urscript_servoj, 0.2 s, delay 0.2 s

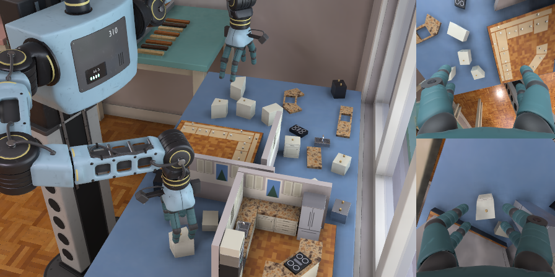R joints 78 46 -88 100 80 -84 -87, 476 -181 90, 0 1 -100, -78 62 1, 56, tips 19 -36 131, 19 36 131, -19 36 131, -19 -36 131. L joints 16 122 -15 133 -65 72 -60, 327 348 227, 0 0 -100, 0 -100 0, 112, tips 19 66 131, 19 -66 131, -19 -66 131, -19 66 131. Torso joints 703. Base. Camera 950 -786 894, -44 68 -59, 84 54 0
servoj([1.3543, 0.7995, -1.5428, 1.7461, 1.4042, -1.4675, -1.5187]) # right
rq_move(127) # right
set_thumb([0.019, -0.036, 0.131]) # right
set_index([0.019, 0.036, 0.131]) # right
set_middle([-0.019, 0.036, 0.131]) # right
set_ring([-0.019, -0.036, 0.131]) # right
servoj([0.2767, 2.1270, -0.2668, 2.3236, -1.1316, 1.2522, -1.0420]) # left
rq_move(0) # left
set_thumb([0.019, 0.066, 0.131]) # left
set_index([0.019, -0.066, 0.131]) # left
set_middle([-0.019, -0.066, 0.131]) # left
set_ring([-0.019, 0.066, 0.131]) # left
set_torso([0.703])
set_base([0.000, 0.000, 0.0000])

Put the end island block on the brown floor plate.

servoj([1.3327, 0.7943, -1.5533, 1.7336, 1.3855, -1.4437, -1.5222]) # right
servoj([0.2786, 2.1278, -0.2679, 2.3243, -1.1308, 1.2526, -1.0424]) # left
